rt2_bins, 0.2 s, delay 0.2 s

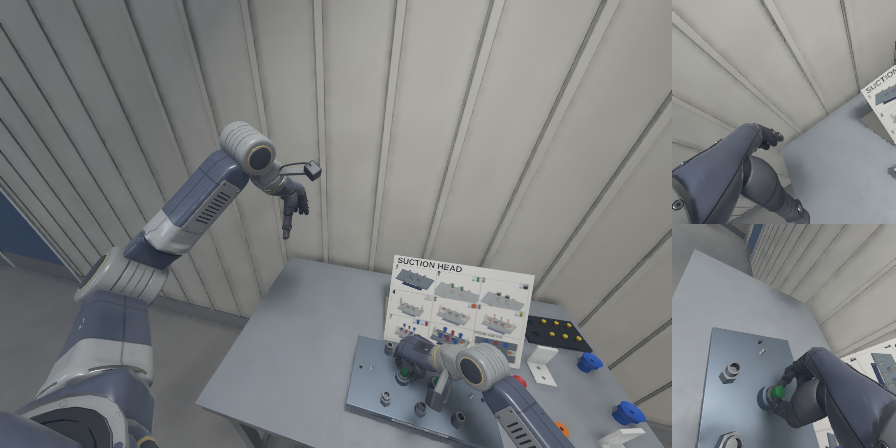R 454 -82 116, 3 3 -100, 59 81 4, 6, tips 16 32 124, 17 61 126, 7 45 62, -10 43 56, -22 42 51. L 563 242 467, 0 0 -100, -100 0 0, 96, tips 15 12 123, 21 -106 124, 4 -106 125, -13 -107 122, -28 -104 102. Base. Camera 120 23 767, 82 21 -54, 25 -97 0

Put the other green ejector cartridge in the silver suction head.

0 128 127 157 128 128 123 196 128 120 129 128 137 128 128 127 132 128 127 130 128 128 130 128 128 128 128 128 128 0 128 128 128 128 128 128 128 128 128 128 128 128 128 128 128 128 128 128
